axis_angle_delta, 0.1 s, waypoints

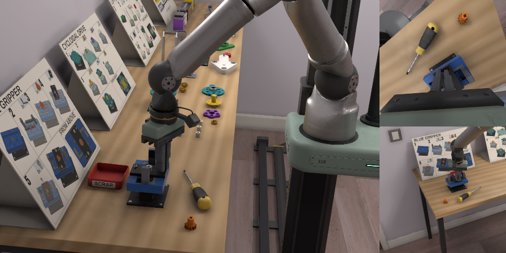R 337 -434 89, 0 0 -100, 88 -48 0, 7. Camera 1626 -270 765, -91 -7 -40, -10 99 4

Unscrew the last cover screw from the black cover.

position: 0.0 0.0 0.0; rotation: 0.01 -0.01 1.00 15.2; gripper: 0.0
